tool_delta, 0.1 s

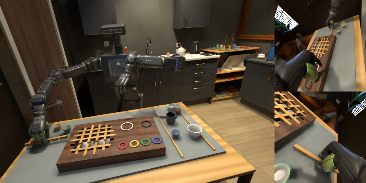R -530 494 578, 0 100 0, 19 0 -98, 1, tips 15 35 124, 16 57 126, 6 44 69, -10 40 61, -21 40 55. L -120 343 763, 0 100 0, 60 0 80, 7, tips 15 -31 124, 16 -62 126, 6 -43 74, -10 -40 66, -21 -39 60. Base. Camera 536, -3 39 92, 100 7 0

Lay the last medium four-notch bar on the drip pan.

R513506462499500500499t500508497i501491497m500500498r500501498l501501498 L500500500500500500501t500500500i500500499m500500500r500499499l500500500 B500500500
